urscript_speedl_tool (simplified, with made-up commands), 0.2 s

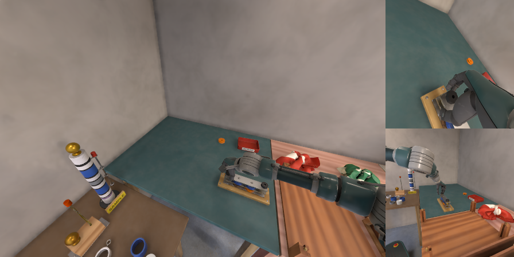R 182 579 417, 0 100 -1, -18 1 98, 44, tips 15 17 124, 23 75 125, 7 78 125, -10 40 66, -21 39 59. Base. Camera 1452, 0 57 82, 100 0 0

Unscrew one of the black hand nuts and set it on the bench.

speedl(in_tool([-0.049, 0.035, -0.001, 0.00, 0.01, 0.61]), a=5)
rq_move(173)
set_thumb([0.005, 0.056, -0.005])
set_index([0.000, -0.025, 0.001])
set_middle([0.000, -0.027, -0.003])
set_ring([0.000, 0.000, -0.015])
set_little([0.004, 0.005, -0.010])
set_base([0.000, 0.000, 0.00])
